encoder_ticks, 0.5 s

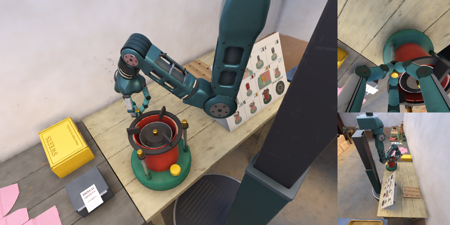R joints -33 -4 136 -14 -98 -158, 322 138 228, -8 4 -100, -99 -9 8, 6, tips 0 -8 150, 9 5 151, -14 8 153. Torso joints 823. Base. Camera -116 385 707, 52 -46 -72, -73 -68 -9
1676,2003,3591,1889,928,255,6,0,-8,150,9,5,151,-14,8,153,823,0,0,2048

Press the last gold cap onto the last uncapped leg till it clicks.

1670,2014,3611,1882,888,248,57,0,29,118,-35,-20,98,35,-21,97,822,0,0,2048
